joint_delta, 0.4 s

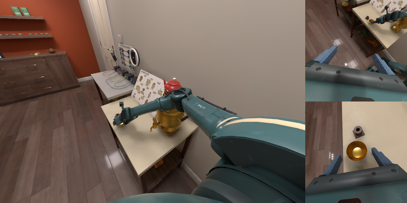R joints 76 26 -109 71 -139 37 70, 656 -138 65, 66 10 -75, 15 -99 0, 91. L joints -6 63 39 123 -83 86 -17, 389 353 347, 53 -48 -70, -67 -74 0, 110. Torso joints 356. Base. Camera 103 -48 600, 68 -44 -58, -55 -84 0

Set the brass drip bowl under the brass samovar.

R469456501399521448467500 B500500500
